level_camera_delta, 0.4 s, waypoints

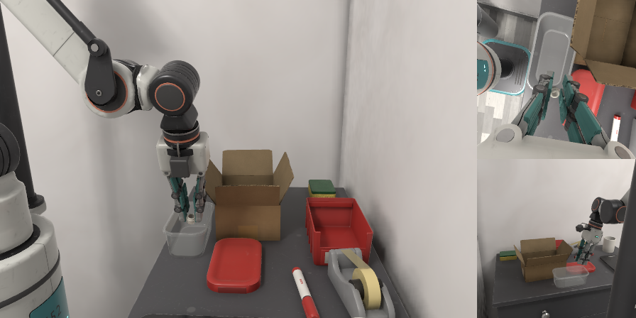R -98 316 714, 2 96 29, 100 0 -7, 18. Camera 425, -1 29 96, 100 2 0

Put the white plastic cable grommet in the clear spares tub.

R484504515500500500494
